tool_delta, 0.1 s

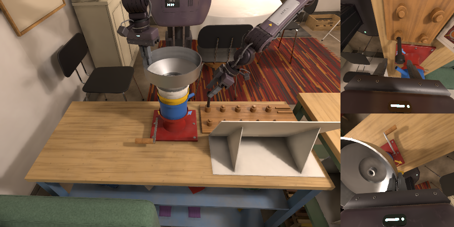R -103 369 662, 6 100 -3, -90 7 43, 5. L 164 560 708, -57 82 3, -4 0 -100, 55. Base. Camera 691, -3 70 71, 100 4 0

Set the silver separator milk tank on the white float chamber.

R500500501501499500520 L508500514500500500500 B500500500
